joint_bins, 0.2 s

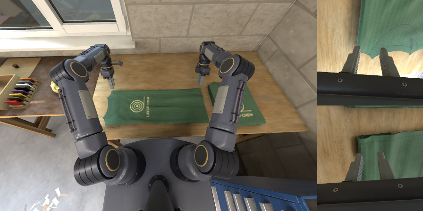R joints 11 63 5 46 -26 94 -95, 561 -317 835, -40 -1 -92, -91 -8 40, 26. L joints 11 62 7 48 -26 93 -84, 559 294 836, -41 -2 -91, -91 -8 41, 35. Torso joints 473. Base. Head -2 61. Camera 40 -3 1469, 48 -2 -88, -4 -100 0

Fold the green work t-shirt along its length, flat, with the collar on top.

122 122 131 142 124 120 121 153 125 114 130 155 133 113 157 156 128 128 128 128 128 128
